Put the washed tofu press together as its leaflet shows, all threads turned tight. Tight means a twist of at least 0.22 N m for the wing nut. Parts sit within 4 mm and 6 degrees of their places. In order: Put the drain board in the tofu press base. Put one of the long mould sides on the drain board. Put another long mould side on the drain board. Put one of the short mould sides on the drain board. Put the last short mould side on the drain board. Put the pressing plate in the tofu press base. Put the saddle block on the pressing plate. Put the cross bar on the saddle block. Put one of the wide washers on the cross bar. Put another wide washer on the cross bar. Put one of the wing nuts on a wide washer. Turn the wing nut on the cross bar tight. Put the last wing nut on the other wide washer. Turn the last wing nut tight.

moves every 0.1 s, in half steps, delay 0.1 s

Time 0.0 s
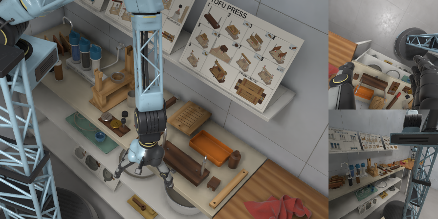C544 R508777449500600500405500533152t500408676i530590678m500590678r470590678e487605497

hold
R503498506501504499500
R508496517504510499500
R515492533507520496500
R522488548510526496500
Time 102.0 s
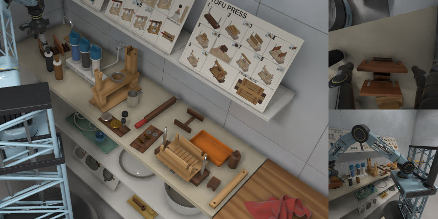C544 R355839712499600501447498585152t500407676i530625657m500591678r470625657e346707615

R504512504
R503504500
hold
Rt500502500m500498500
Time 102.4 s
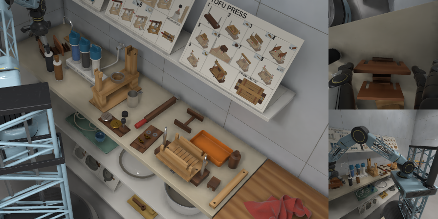C544 R356842713499600501447498585152t500407676i530625657m500591678r470625657e347709616

Rt500506500m500495500
Rt500509500m500491500
Rt500511500m500490500
Rt500511500m500489500
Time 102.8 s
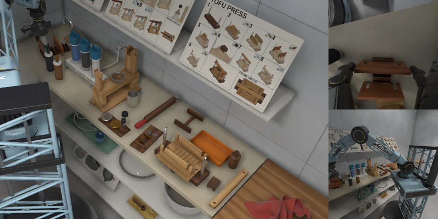C544 R356842713499600502447498585145t500414676i530625657m500583678r470625657e347709616

Rt500504500m500499500
Rt500502502i500498502m500492503r500498502
Rt500507503i500494505m500482504r500494505
Rt500512504i500491508m500476504r500491508
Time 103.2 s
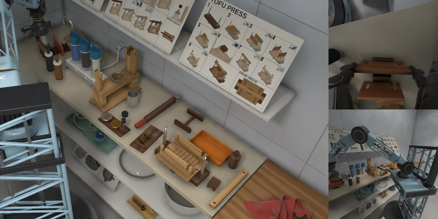C544 R356842713499600502447498585137t500418676i530624658m500579679r470624657e347709616

R500500500i500491507r500492507
Rt500514503i500492506m500477503r500492506
Ri500492506r500492506
Ri500492505r500493505
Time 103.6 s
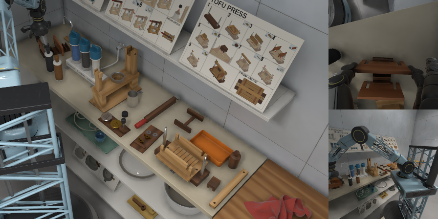C544 R356842713499600502447498585135t500419677i530614666m500578679r470613667e347709616

Ri500492505
R500490500
R500470500i500494504r500501499
R497454494500502500500i500494503e493478482
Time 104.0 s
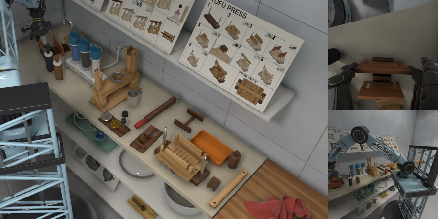C544 R356841713499600502447498585135t500419677i530605671m500578679r470606671e347708616

R496448484500506500500
R490450462497512500500
R488444436497518500500i500497501
R491440416499524501500i500496502
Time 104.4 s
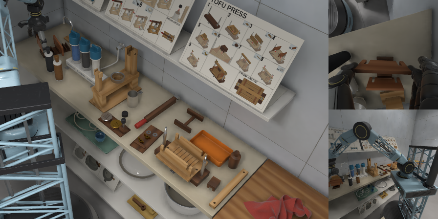C544 R354831708499600501452499588134t500420677i530599674m500577679r470603673e345702611

R495442409499524501500
R504446407497522500500
R514448405497520500500e498432424
R522448400497518500500e504434421
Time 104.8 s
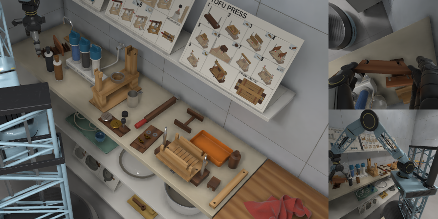C544 R354820690499600501467498594134t500420677i530596676m500577679r470603673e344687596

R535450398497518500500
R546454401497516500500
R552456404496512501500
R559458409496510501500
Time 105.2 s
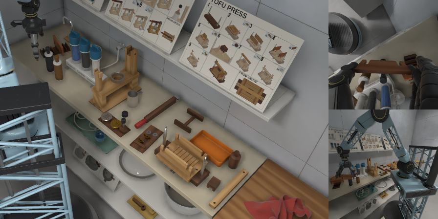C544 R361810670498600501478498598134t500420677i530596676m500577679r470603673e347673579

R563462413497508500500
R566464416497508500500
R567466417497506500500
R571468419497506500500
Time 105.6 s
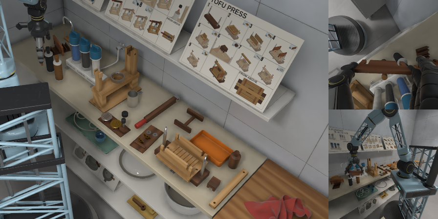C544 R374803652497600501484499599134t500420677i530596676m500577679r470603673e356663564

R574470419497506500500
R579470417497508500500
R580470419497508500500
R583472419499508499500
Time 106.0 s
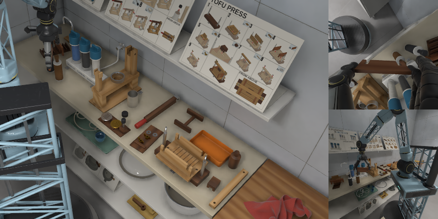C544 R389797636496600500489499599134t500420677i530596676m500577679r470603673e367657549

R584474420497508497500
R587474420497508497500
R586476422497508500500
R587478420497510500500
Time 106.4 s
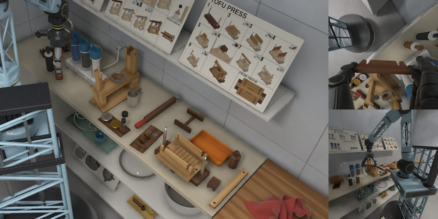C544 R405791619497600500494500600134t500420677i530596676m500577679r470603673e377653534

R588480422499512499500
R590482423499512499500
R590484423499512499500
R590486426497510497500e526502446
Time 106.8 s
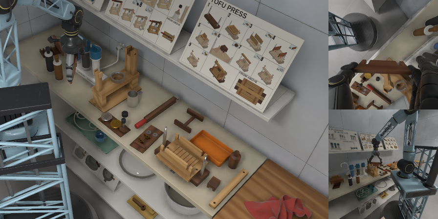C544 R423788604496600501502499600134t500420677i530596676m500577679r470603673e385652519

R588488427497510497500
R587490432499512499500
R583494436499512499500
R581496437497512497500
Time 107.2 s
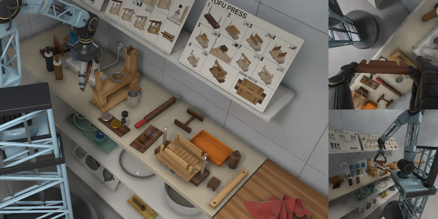C544 R440786589496600501510500599134t500420677i530596676m500577679r470603673e389652509

R585498436497512497500
R593500434497512497500
R597502433500514497500
R593504437500514497500
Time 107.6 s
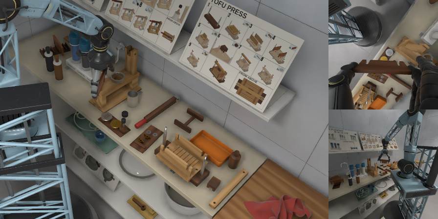C544 R457786576497600500518500598134t500420677i530596676m500577679r470603673e389652509

R580504444499512496500
R573506454497510497500
R565508458497510497500e489508620
R563508461499510499500e497514620
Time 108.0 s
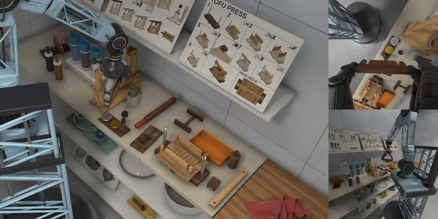C544 R473787565497600501526500596134t500420677i530596676m500577679r470603673e387652524

R558508462499508499500e510518599
R558510462500508497500e525520579
R561512462500508497500
R563512461499510499500
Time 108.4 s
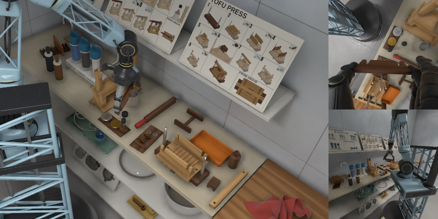C544 R485789558498600501532500595134t500420677i530596676m500577679r470603673e389656545

R565512458499510499500
R568514458500510497500
R571516455500510497500
R577518453500512497500
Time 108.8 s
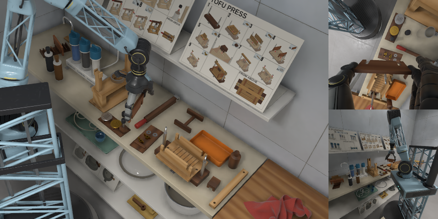C544 R498792550499600501539500592134t500420677i530596676m500577679r470603673e400660556

R582520453499512499500e579540543
R585522450499514496500e583544539
R588524447499514496500
R590526446500514497500
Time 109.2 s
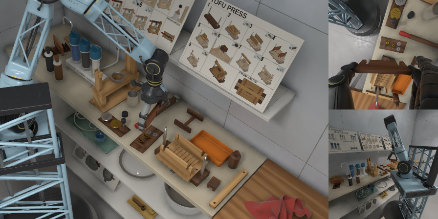C544 R515796540500600500547500588134t500420677i530596676m500577679r470603673e416668565

R587526448500512497500
R584526451500512497500
R585526450500514497500e585552504
R591530447500514497500
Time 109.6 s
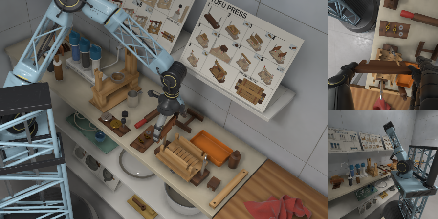C544 R532801530500600500555500584134t500420677i530596676m500577679r470603673e435678567

R597536444499514496500
R597536444499514496500
R594536444499514496500
R587538451500514497500e581566480
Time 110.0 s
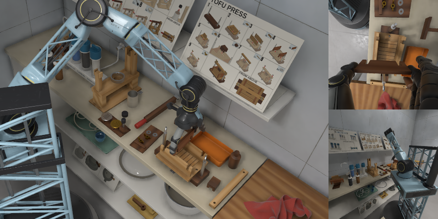C544 R552808518501600499563500578134t500420677i530596676m500577679r470603673e454690565

R567536462500512497500
R544530476
R521516487
hold
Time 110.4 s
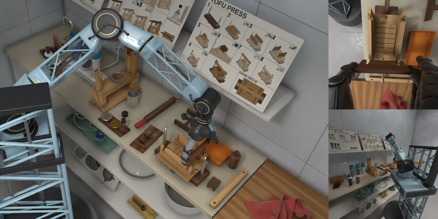C544 R564816511501600499568500574134t500420677i530596676m500577679r470603673e468702561

hold
hold
hold
hold
hold
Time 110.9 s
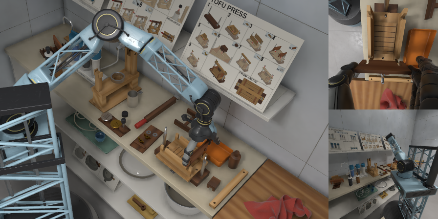C544 R565816511502600499568499574134t500420677i530596676m500577679r470603673e468703561

hold
R500502500501500501500
R500506500504500501500
R503510500504500501500
R503512500504500501500
R500518500
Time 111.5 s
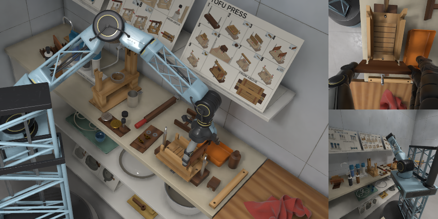C544 R565817511501600501568498574134t500420677i530596676m500577679r470603673e469703560

R499526499
R499534499
R500540500
R500542500
